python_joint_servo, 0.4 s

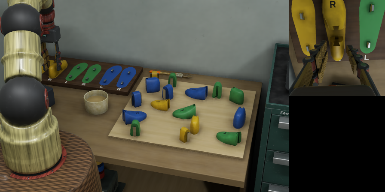R joints -22 51 19 54 0 55 24, 746 294 851, 1 0 -100, -2 -100 0, 43. Torso joints 225. Base. Camera -886 -600 1822, 81 24 -53, 27 -96 -2
arm.servo_j([-0.389, 0.892, 0.329, 0.950, 0.001, 0.953, 0.411])
arm.gripper.move(0.043)
torso.move(0.225)
base.move(0.000, 0.000, 0.000)

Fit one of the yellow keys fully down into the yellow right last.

arm.servo_j([-0.316, 0.802, 0.327, 1.004, 0.005, 0.990, 0.438])
